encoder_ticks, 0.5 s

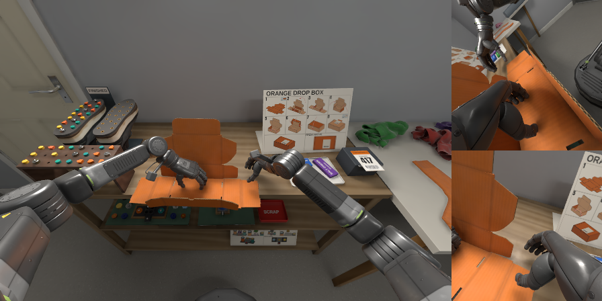R joints 40 31 -46 95 37 -60 55, 542 -94 851, 0 43 -90, 100 -2 -1, 55, tips 15 12 124, 21 82 125, 4 83 125, -12 83 122, -28 84 110. L joints 64 36 -77 72 105 -63 -69, 501 138 817, 1 -1 -100, 4 100 -1, 59, tips 14 -10 124, 21 -84 125, 4 -85 125, -12 -84 121, -26 -83 111. Torso joints 312. Base. Head 0 42. Camera 86 -1 1408, 73 0 -69, 0 -100 0
2501,2400,1523,3133,2465,1371,2671,55,15,12,124,21,82,125,4,83,125,-12,83,122,-28,84,110,2779,2455,1177,2865,3243,1335,1263,59,14,-10,124,21,-84,125,4,-85,125,-12,-84,121,-26,-83,111,312,0,0,2048,2049,2525

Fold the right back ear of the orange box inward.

2522,2302,1495,3052,2397,1378,2688,56,15,12,124,21,82,125,4,82,125,-13,83,122,-28,84,110,2775,2447,1166,2852,3230,1338,1263,59,15,-11,125,20,-86,125,4,-84,126,-12,-85,121,-27,-87,110,311,0,0,2048,2049,2525
